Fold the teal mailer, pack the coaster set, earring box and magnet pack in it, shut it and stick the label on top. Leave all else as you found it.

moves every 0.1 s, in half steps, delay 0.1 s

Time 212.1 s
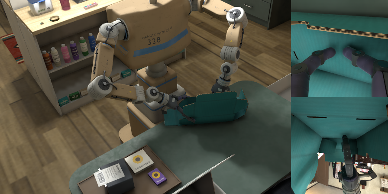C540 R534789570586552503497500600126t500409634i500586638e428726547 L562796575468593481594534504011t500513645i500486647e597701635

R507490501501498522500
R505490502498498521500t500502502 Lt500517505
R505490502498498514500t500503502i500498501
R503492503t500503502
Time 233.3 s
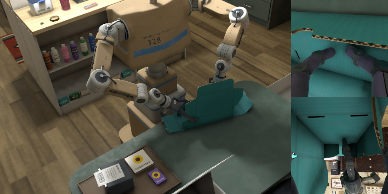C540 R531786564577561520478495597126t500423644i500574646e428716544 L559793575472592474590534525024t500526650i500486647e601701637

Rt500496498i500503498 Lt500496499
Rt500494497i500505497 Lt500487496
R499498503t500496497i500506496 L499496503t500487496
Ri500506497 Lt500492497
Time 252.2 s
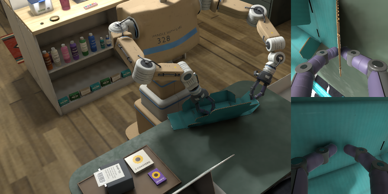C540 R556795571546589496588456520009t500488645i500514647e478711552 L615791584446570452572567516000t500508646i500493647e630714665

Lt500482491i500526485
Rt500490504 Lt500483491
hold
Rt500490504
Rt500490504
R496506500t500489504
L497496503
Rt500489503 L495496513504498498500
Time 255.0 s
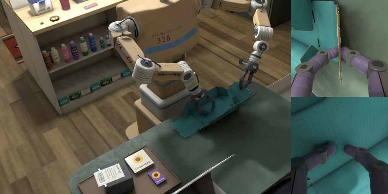C540 R556795571546589497587456520011t500486646i500514647e478711552 L606789606456578456565562544000t500507645i500494646e636712688

R497516497
R497522497 L497492499502500499500
R497522499t500488504 L491474491509502490500
L487456480518506481500
L479448477523506477500
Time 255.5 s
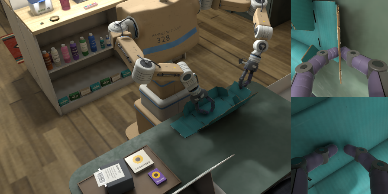C540 R556796571545589496588456520008t500489644i500514647e478712552 L605786605459582460568556546000t500507645i500494646e636708682

Rt500484506 L472448475522504475500
R498516501 L464450474521502473500
Rt500483507 L459456472521502473500
Rt500482507 L457462471522502475500e452446401
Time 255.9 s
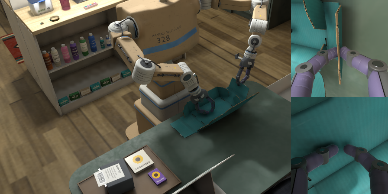C540 R556796571546589496587456520007t500490643i500514647e478712552 L599776600474593475578535552000t500507645i500494646e632699664

Rt500481507e502514504 L453468468521500478500e439438398
L450476467521500478500e422434399
Rt500480508 L448480466521500478500e406438402
Rt500479508 L448488466520500476500e390450406
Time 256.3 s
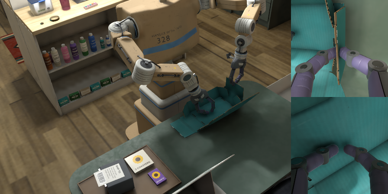C540 R556796571546589496587456520007t500490643i500514647e478712552 L589771593491599490583513555000t500507645i500493647e616685643

Rt500478508 L450494467520500476500e380460418
L450500467519500478500e369474427
Rt500477507 L450504467517500479500e368496439
Rt500477507 L469502479510500487500e412504465
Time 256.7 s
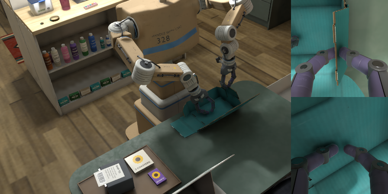C540 R556796571546589496587456520007t500490644i500514647e478712552 L579771586508600505583491555000t500506645i500493647e589680627

Rt500476507 Lt500484492i500527483e468506488
hold
R499518503t500475507
L499494503498502501500
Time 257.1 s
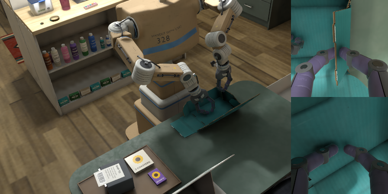C540 R556796571546589496587456520008t500490644i500514647e478712552 L577772585512599508582485555000t500507645i500493647e585681626

L509492509496504495500
Rt500474507 L518492516492506488500
Rt500474506 L522496521491506484500
L525500522492506482500
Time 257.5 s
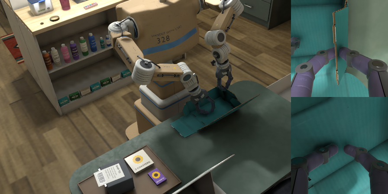C540 R556796571546589496587456520008t500490644i500514647e478712552 L579771586518598505583483553000t500506645i500493647e587679627

Rt500474506 L525506522492506482500
Rt500474507 L522512519493504484500t500488494i500521488
L512512512t500496498i500508497
Rt500474507 L499508503t500501500i500499500
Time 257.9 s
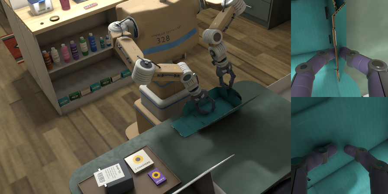C540 R556796571546589496587455520009t500488644i500514647e478712552 L585773590531595497582475551000t500507645i500493647e590679628

L493504499500500500500t500503500i500497500
Rt500473507 L492504497499500498500t500501500i500500499
L492504497t500502500i500499499
L492504497t500506500i500494500
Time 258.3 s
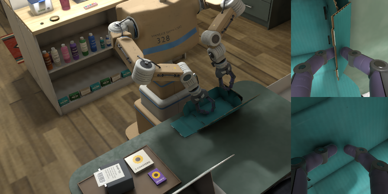C540 R556796571546589496587455520009t500488644i500514647e478712552 L584774589532595497582474552003t500509645i500490647e588680627

L493504499t500521500i500480499
L493506499t500513501i500493500
L492504497t500520500i500487500
L494504496t500513499i500494500
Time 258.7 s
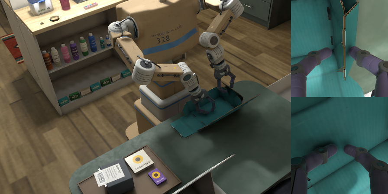C540 R556796571546589496587455520009t500488644i500514647e478712552 L582776589532595497582474552031t500526646i500479647e586681626

Rt500472507 L494504496t500524498i500482500
L493504499497500499500t500513499i500492500
L493504499t500518498i500483500
L495504498t500510501i500482500
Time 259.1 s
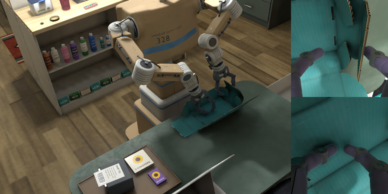C540 R556796571546589496587455520009t500488644i500514647e478712552 L580777588533594496581474552066t500548645i500466647e585682625

L496502500t500505501
L498498501t500499502
Lt500497501
Lt500497501
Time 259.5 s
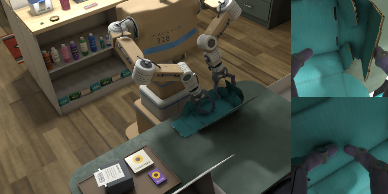C540 R556796571546589496587455520009t500488644i500514647e478712552 L580778587533594496581474552091t500556645i500449647e584683625

hold
Rt500471508 Lt500498500
Lt500498500
L503500501
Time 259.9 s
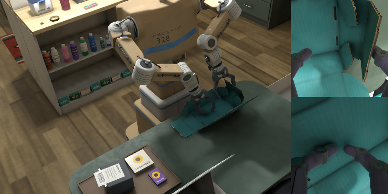C540 R556796571546589496587455520010t500488645i500514647e478712552 L580777587533594496581474552089t500554646i500448647e584683625

hold
Rt500472506
hold
hold
L508510503
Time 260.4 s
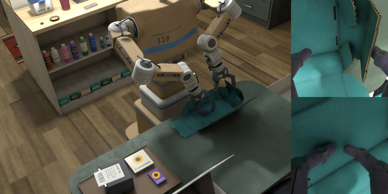C540 R556795571546589496587455520009t500488645i500514647e478712552 L580778587533594496581474552088t500553646i500448647e584683625

L516524502t500500501e501514497
Rt500472506 L518530501501500497500t500501500
L516528502
L516530502
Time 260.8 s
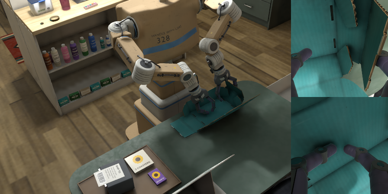C540 R556796571546589496587455520010t500488645i500514647e478712552 L584784587534594497581473552089t500554646i500448647e584687625

L513530501
Rt500473506 L510532498500502500500
L507530497
L504520498
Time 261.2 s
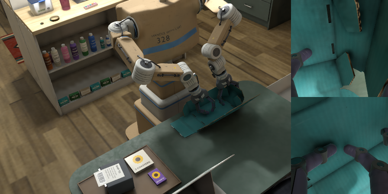C540 R556796571546589496587455520010t500488644i500514647e478712552 L586790587534594497581472551090t500555646i500448647e585690624

hold
hold
Lt500498500
L499500503
L499510503
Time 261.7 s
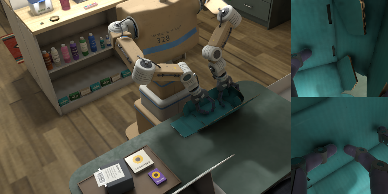C540 R556796571546589496587455520010t500488644i500514647e478712552 L586792586534594497581472551090t500555646i500448647e585693624

R494512501 L498520501t500498500
R490476498498494501500e491476491 L500514500
R481440491495482498500 L502510504i500497500
R463440477489458490500t500484503
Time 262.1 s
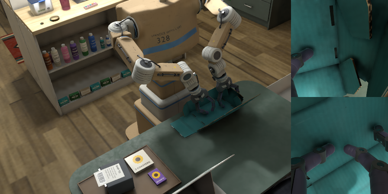C540 R556793570546589497587456522020t500478648i500514647e478710551 L586793586533594496582474551087t500554646i500451646e585694624

R449460464484436483500t500514498 Lt500498501i500495501
R439472457482424480500t500521496 Li500494501
R439476457482422480500t500519496
R439476457481420478500t500510497e415480492 Li500493501
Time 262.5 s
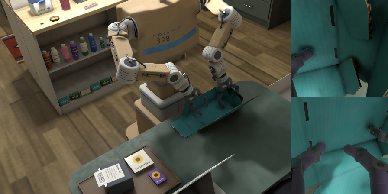C540 R546784564554584508565452559022t500475649i500514647e459704545 L586794586532595496582474551086t500553646i500451646e586694624

R439480457479422477500e433480497 Lt500501500i500492501
R437484458475424474500e444486501 Li500491502
R436490459474430470500e450490505
R431498458468434464500 Li500490501
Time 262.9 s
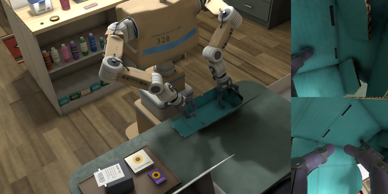C540 R533780555558577528513458590012t500485646i500514647e443700544 L586794586532595496582474551086t500553646i500451646e586694624

R429504459466438458500 Li500489500
R428508462464442455500
R430510461466446454500 Li500488500
R457506477478468470500 Lt500501499i500487499
